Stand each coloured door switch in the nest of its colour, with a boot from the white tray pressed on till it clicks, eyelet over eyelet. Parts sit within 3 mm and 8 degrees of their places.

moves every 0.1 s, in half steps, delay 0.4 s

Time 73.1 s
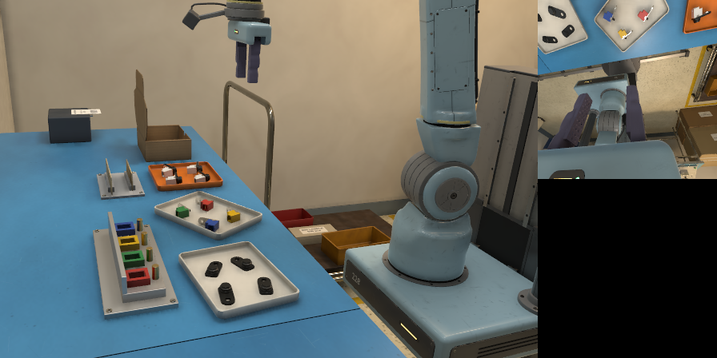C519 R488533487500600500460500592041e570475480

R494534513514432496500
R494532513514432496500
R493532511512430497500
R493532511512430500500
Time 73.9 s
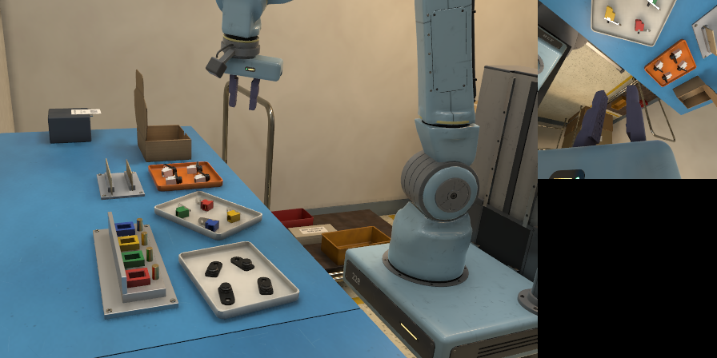C519 R486547492495598517402492518026e567476479

R492532510510432506500
R491532508509432507500
R491532508507430508500
R492530507507434508500
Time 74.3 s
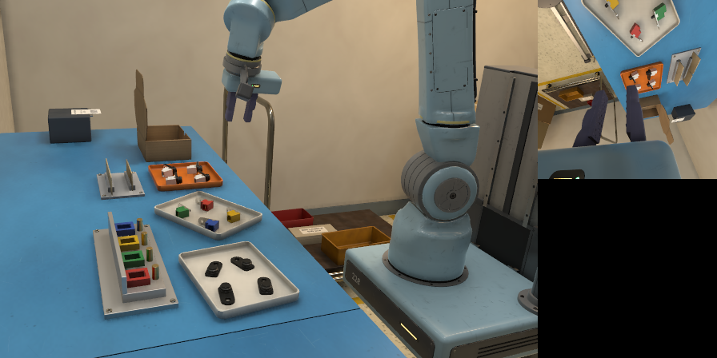C519 R484555495483597520409492459026e568475479

R494528506505442509500
R493526504505444509500
R495522503502448508500e490502515
R495522503502452508500e489502520
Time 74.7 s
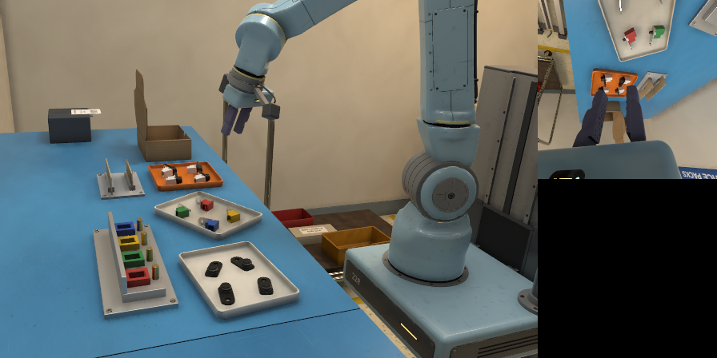C519 R482562497469594512442492419026e569475480

R496522505501450509500e487504526
R495524503501448509500e484504528
R495524503501450509500e482506533
R495522503501452509500e483508538
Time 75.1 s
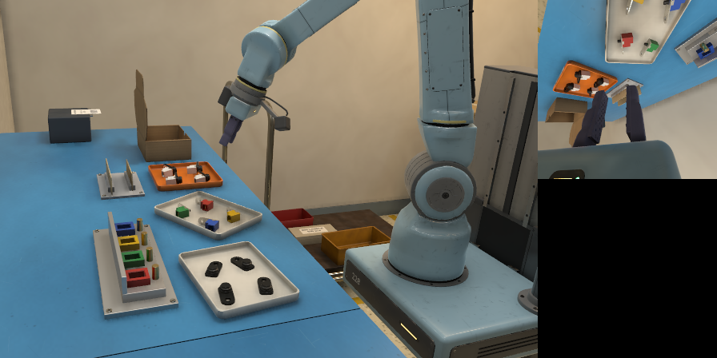C519 R480567497461592501477491403026e568476482

R498522504499450510500e481510543
R498522504499448510500
R498526504499444510500
R496530505498436513500
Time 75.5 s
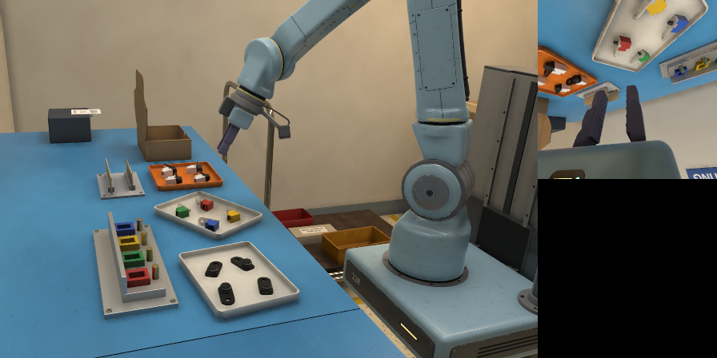C519 R479572498457589486515492402026e564477488

R496534505498432513500
R498536504498432513500
R497540499500440512500
R493548492501456509500
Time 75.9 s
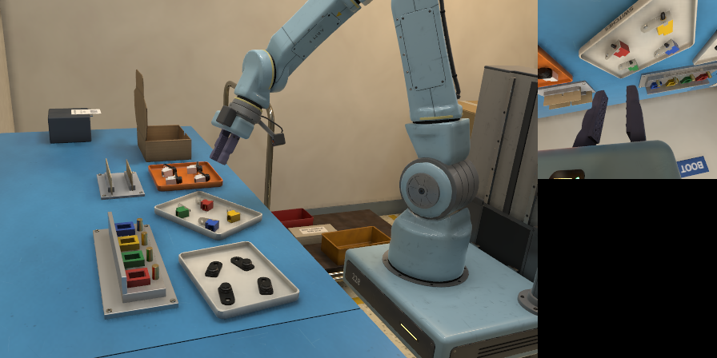C519 R479578499461586467554493416026e559479499

R494540490499474505500
R497520495
hold
hold
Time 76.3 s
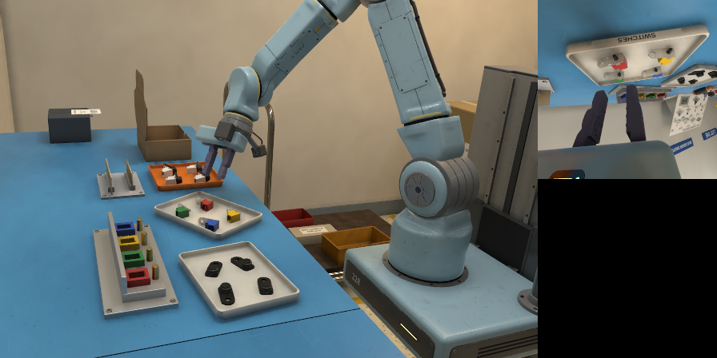C519 R478586499473582450587499450026e551486514

hold
R496516489
R492532479
R490534478
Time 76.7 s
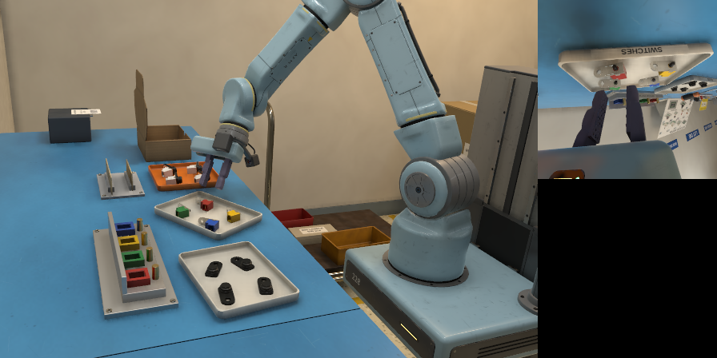C519 R477590498475582448590500457026e547490520

R493526483502500499489
R495514491
R498504497
hold
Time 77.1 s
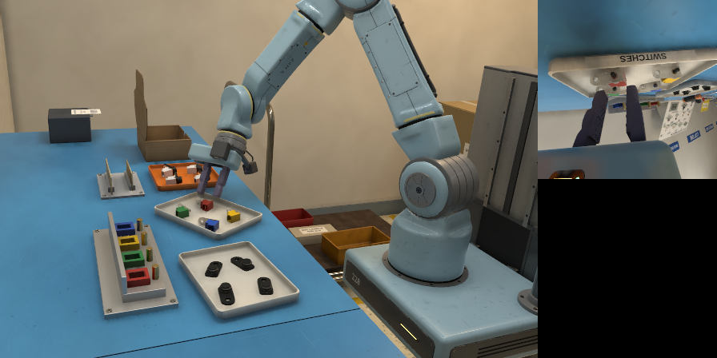C519 R476594496475582448590500457026e544492521

R500498500
R500486500499502498493
R501474502500506493504
R500464504502518480500
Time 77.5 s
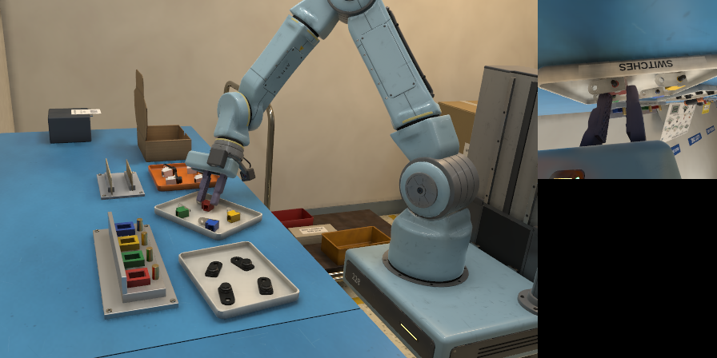C519 R475597494476582449590500457020e541494521

R498462504502528468500
R495474503503536457500
R495488503504542451500
R495496503505544449500
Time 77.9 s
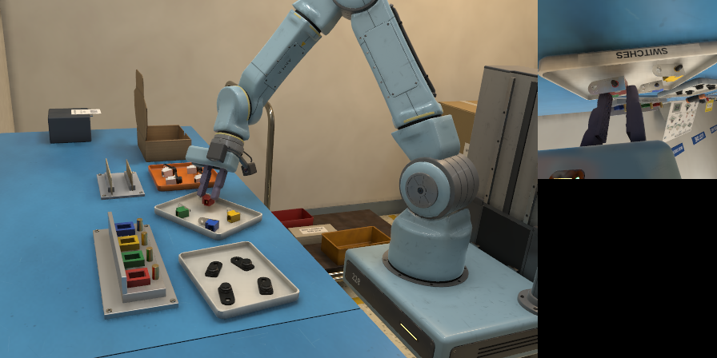C519 R475595494477583449589498455020e542492519

R495498503505544449500
R493502504505544449500
R494504501505544449500
R494504501503544450500
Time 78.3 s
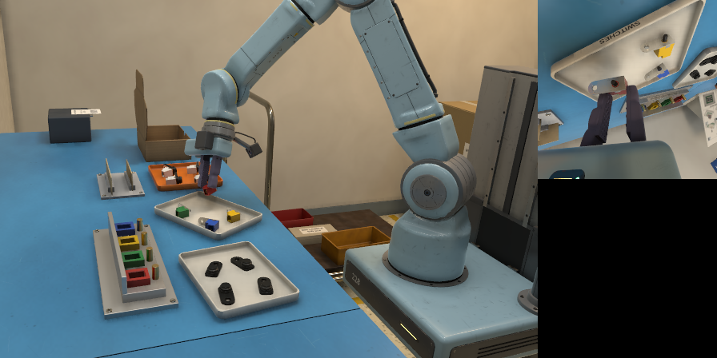C519 R474589495492590456566471430020e540489508

R494502501503546450500
R494502501504546447500
R493504500504544447500
R493504500503544450500
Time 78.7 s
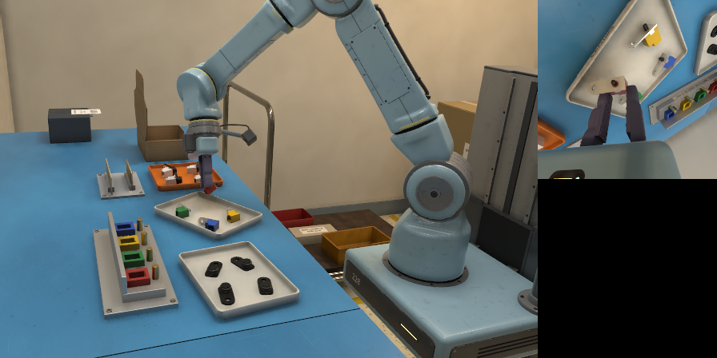C519 R473589495514590458524456413020e531492503

R493504500503544450500
R493504500503544450500
R492506498503544450500
R492510498503544450500
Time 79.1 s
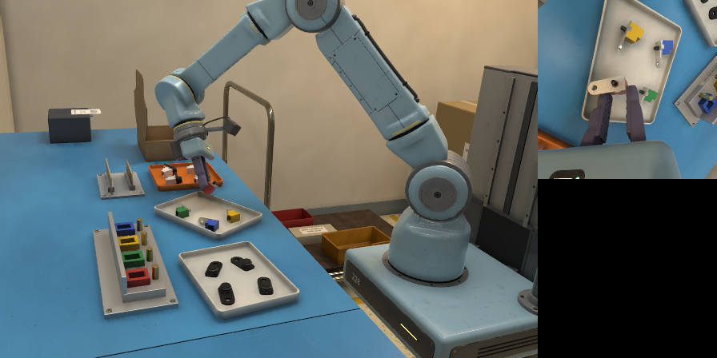C519 R472590495533582453475459412020e521499502

R492514498501542451500
R493526500501532462500
R497534499502522476500
R499526498502512487500
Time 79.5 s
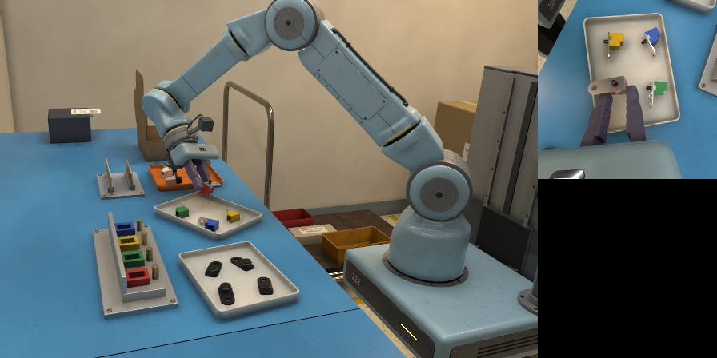C519 R470590495544568441434480427020e512508503

hold
hold
hold
R500504500
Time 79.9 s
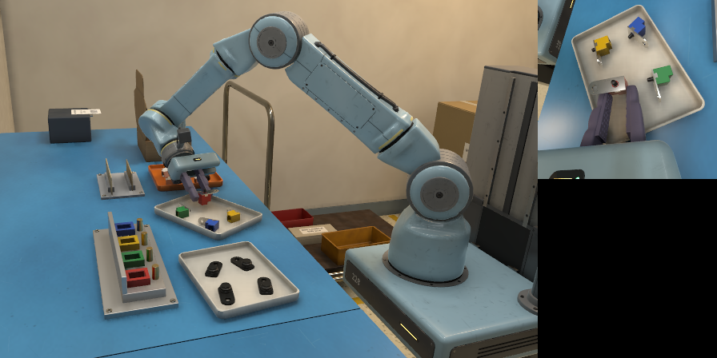C519 R469596495546558432417500444020e505516504

R501508502
R499510503
R499510503499498498510
R498506501499498498506
R500502500500500500500
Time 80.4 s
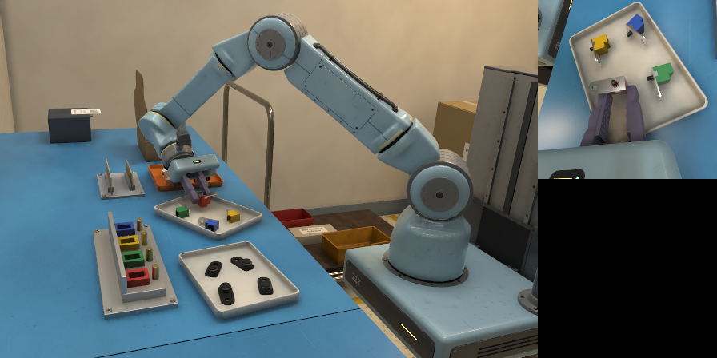C519 R469597495546558432417500444020e505517504

hold
hold
R496498500
R493496504
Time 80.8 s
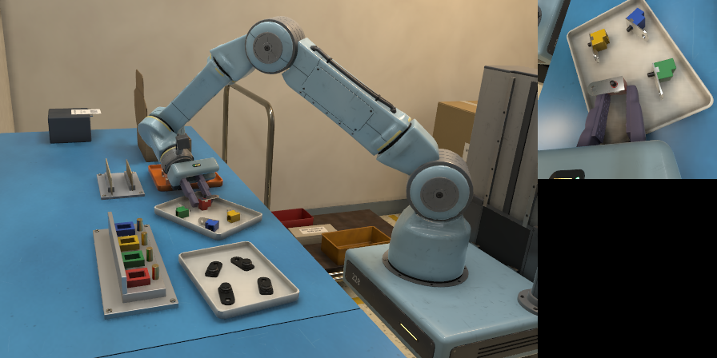C519 R469599495547557432418501443023e504518505

R488492514
R484484523499498503496
R492474518504484519500
R505468504507466535500
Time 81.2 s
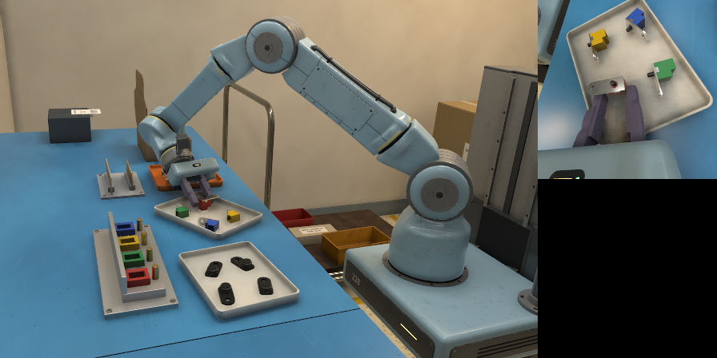C519 R468599495546557432417500444026e504518505

R514474496508458546500
R517486497509456548500
R517490497509456548500
R516490495510454550500
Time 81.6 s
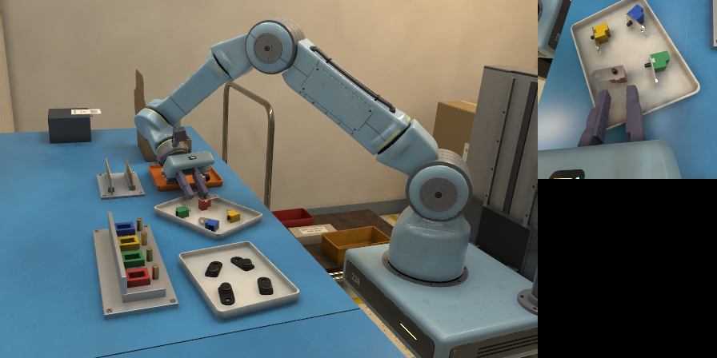C519 R466595499546561435421496439022e505518506

R515490498510454550500
R515490498510454550500
R514490496510454550500
R513488495510456550500
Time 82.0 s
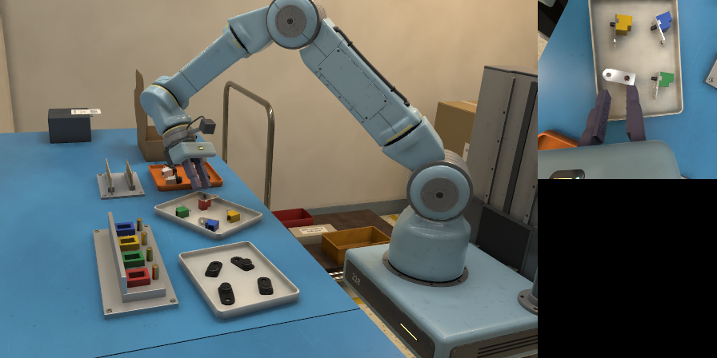C519 R469591498539580454450477417022e514505501

R511488496510456550500
R511490496509454548500
R510494494509456548500
R508498493509458548500
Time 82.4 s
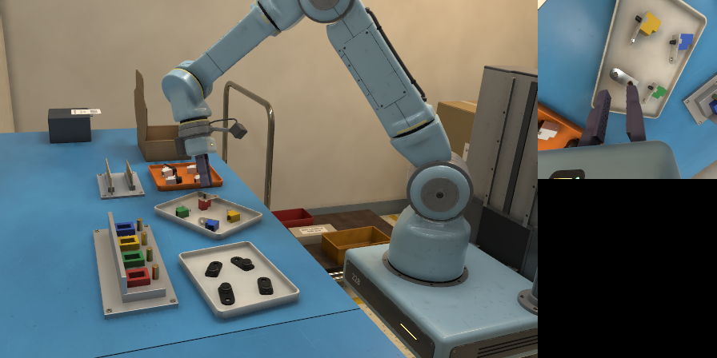C519 R472589498519594472492473404022e527493496

R503512494508462542500
R496524493508470533500
R495520496504484519500
hold
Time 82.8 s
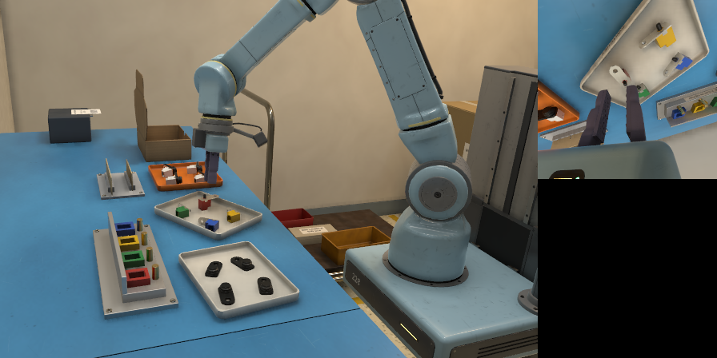C519 R475587496491598480534484407022e541485494

hold
hold
R496514498500498500500
R493528495
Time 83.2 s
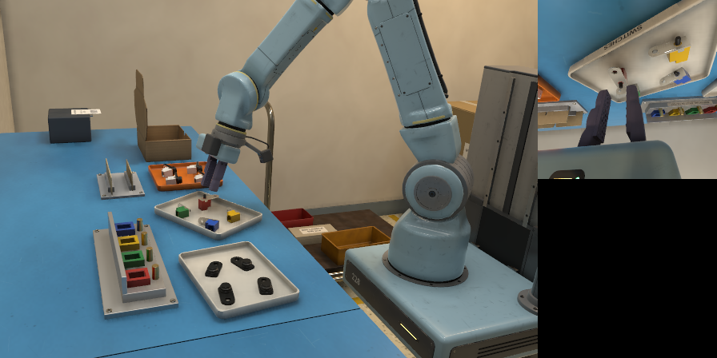C519 R475590495472594481556500417022e546483497

R491532496
R494524497
R496514498
hold
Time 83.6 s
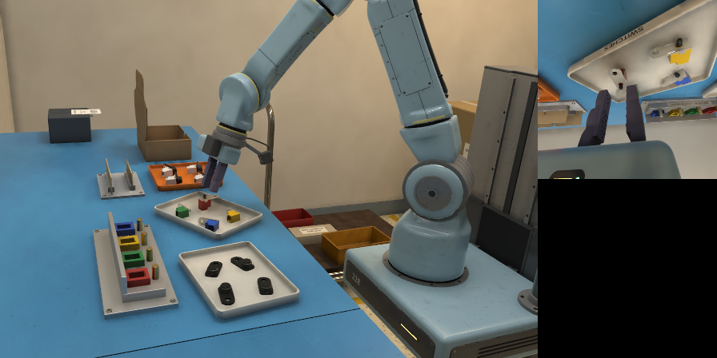C519 R475592495471594481556500417022e545484498

hold
R498500501500498500489
hold
R500500500
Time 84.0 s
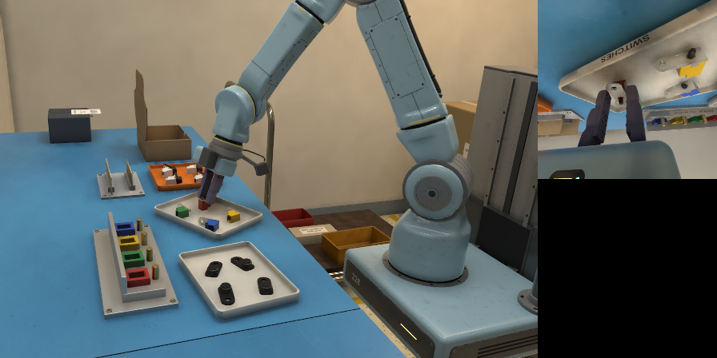C519 R473597494472594481557500418022e541486500

hold
R500500500500502500493
hold
R500496500
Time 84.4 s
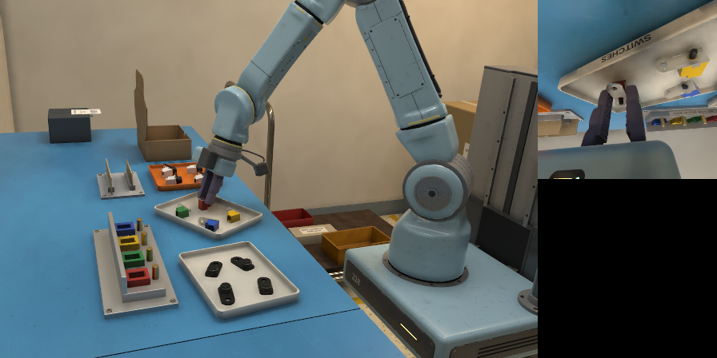C519 R473597494472594480557500418016e540486500

R500484500
R500470496500502500500
R497458479500506500500
R491452457500508500500
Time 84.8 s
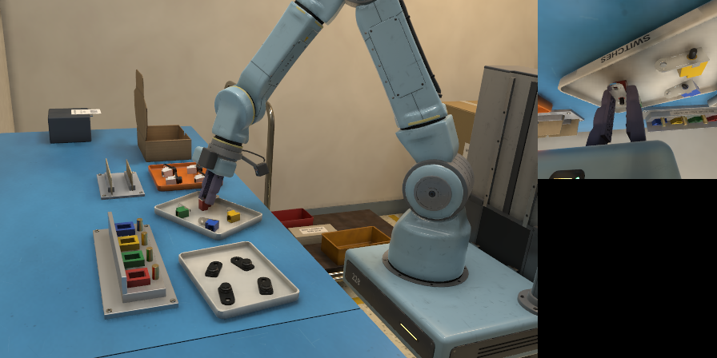C519 R473597494472594481557500418015e540486500

R484462426500508500500
R480480403500508500500
R478490392500508500500
R478492392500508500500
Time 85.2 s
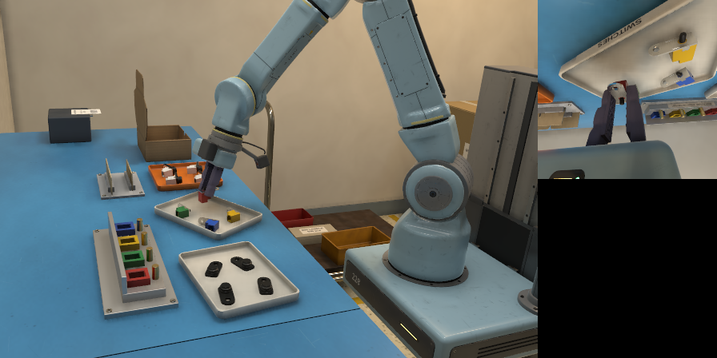C519 R473591492471594481555500416015e544484496

R478490392500508500500
R480490394500508500500
R480490394500508500500
R478490392498508501500
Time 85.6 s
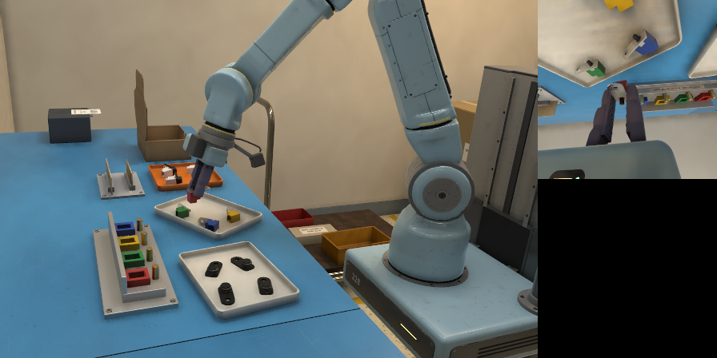C519 R469586476470594483550500413015e545482484

R478490392498510501500
R480490394500510500500
R479494397500508500500
R477500402500508500500
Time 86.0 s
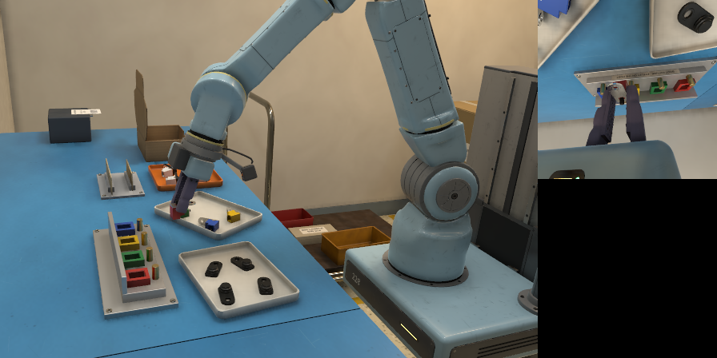C519 R464583449469594485544501410015e542484472

R477518430500508500500
R479536464500508500500
R487526489
R496508498498502501500
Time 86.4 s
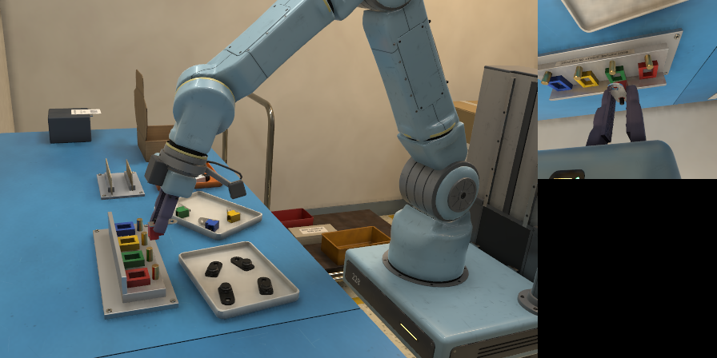C519 R460581428468594487539500408015e539487458

hold
hold
hold
R501504502
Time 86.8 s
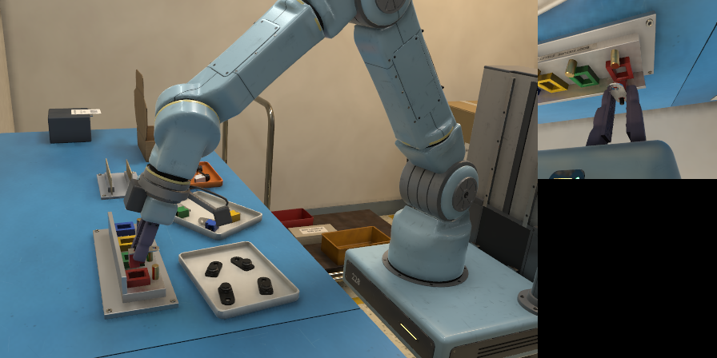C519 R455586415468594489533501406015e534493449

R501510502
R500512500
R500510500
R500510500
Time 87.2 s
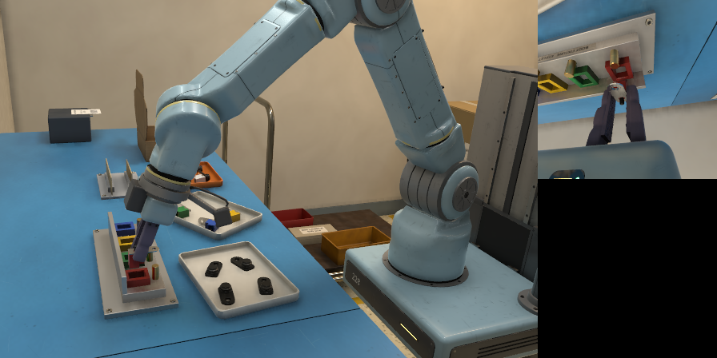C519 R455586415467594489533500406015e534493449

R500512500
R500512500
R499510498
R499510498
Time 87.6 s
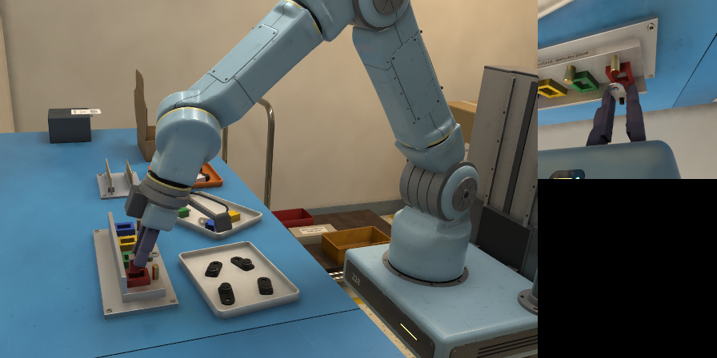C519 R455589415467594489533500406015e533493449

R500512500
hold
R500504500
hold
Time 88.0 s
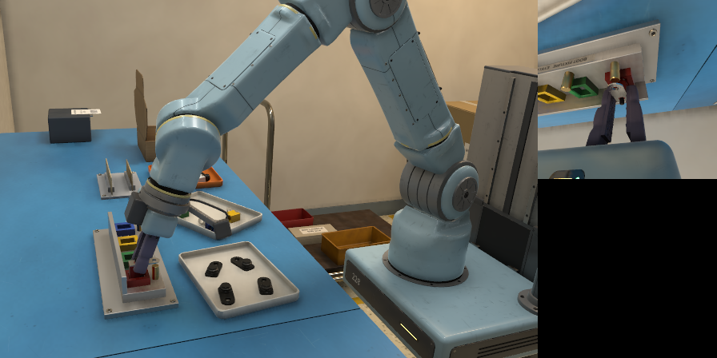C519 R455591415467594489533500406015e532494448

hold
R500500500500500500510
R500500500500500500506
hold
hold
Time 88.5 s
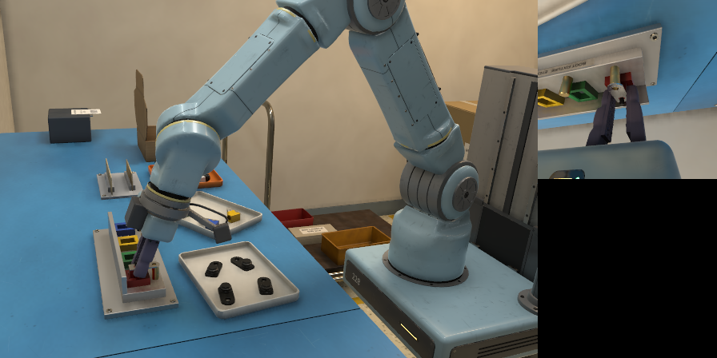C519 R455593415467594489533500406015e531495448

R500496500
R502482499
R503464501500498500505
R504450511498494504500
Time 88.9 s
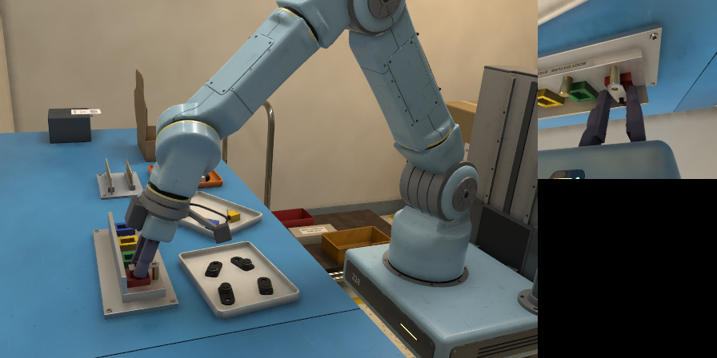C519 R455593415467594489533500406021e531495448

R506450529497490506500
R513470562495488507500
R516492590495488507500
R517502601497490506500
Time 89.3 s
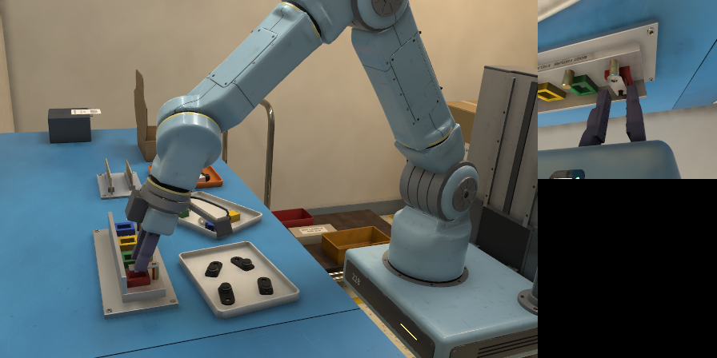C519 R455589415467594489533500406022e533493449

R519504600497490506500
R520504602495490507500e519482568
R518504603495490507500e519486561
R518504598497490506500e518490559
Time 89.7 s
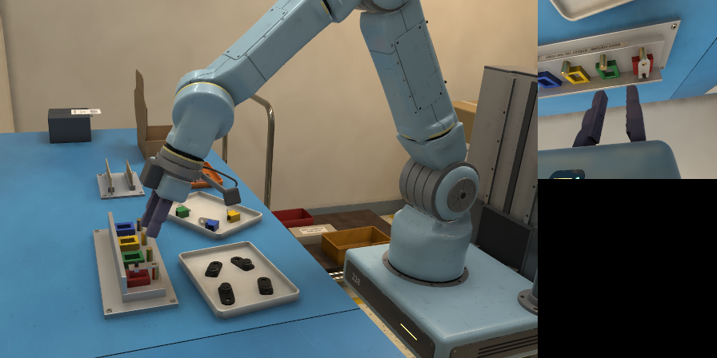C519 R458582428463591483541499409026e538487461

R518506598497490506500e517494560
R517504597497490506500e516496555
R516504595497490506500e515498549
R516506595497488506500e511502551
